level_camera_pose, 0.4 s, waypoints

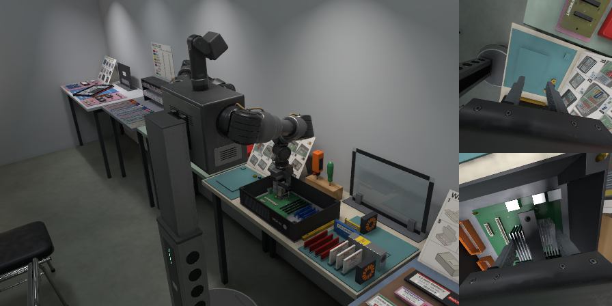R 199 992 1685, 0 100 0, 83 0 56, 70. L -64 822 1916, 0 100 0, 78 0 62, 43. Base. Camera 1054, -3 42 91, 100 7 0
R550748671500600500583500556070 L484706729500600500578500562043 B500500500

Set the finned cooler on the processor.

R550749671500600500583500555060 L484705729500600500579500561043 B500500499
